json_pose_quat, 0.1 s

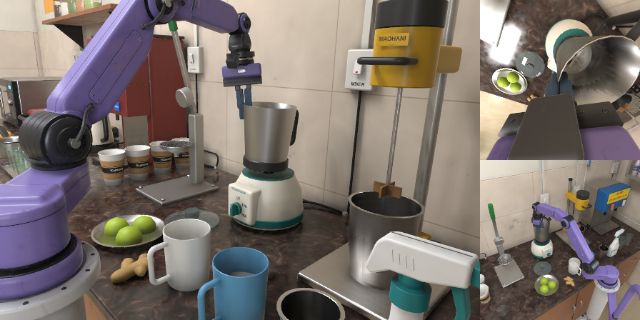R 529 -255 1107, 0 -10 -100, 0 -100 10, 8. Camera -382 -278 1236, 96 4 -27, 4 -100 1
{"arm": {"position": [0.529, -0.255, 1.107], "rotation": [0.050, 0.999, 0.002, 0.000], "gripper": 0.008}}

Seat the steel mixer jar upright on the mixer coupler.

{"arm": {"position": [0.530, -0.254, 1.104], "rotation": [0.054, 0.999, 0.002, 0.001], "gripper": 0.000}}
